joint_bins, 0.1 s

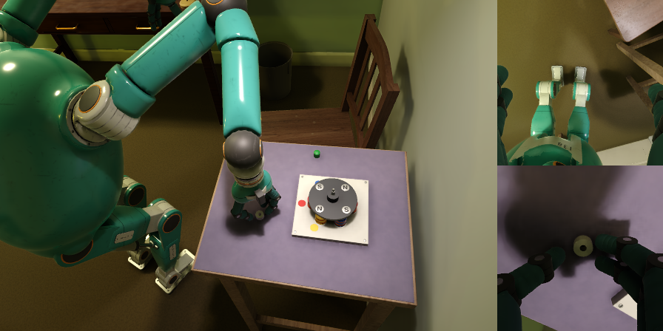R joints 141 50 107 129 79 65 59, 160 -549 31, 0 -1 -100, 92 -40 0, 27, tips 0 -23 145, 12 22 147, -12 22 147. L joints 143 33 -75 87 -66 96 -3, 432 -77 208, 0 0 -100, 0 -100 0, 126, tips 0 75 145, 12 -74 147, -12 -74 147. Torso joints 337. Base. Camera -117 -849 768, 41 43 -80, 59 -79 -13

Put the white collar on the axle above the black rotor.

127 129 130 128 130 127 127 56 128 128 128 128 128 128 128 128 128 128 128 128 128 128 128 128 255 128 128 128 128 128 128 128 128 128 128 128 128 128
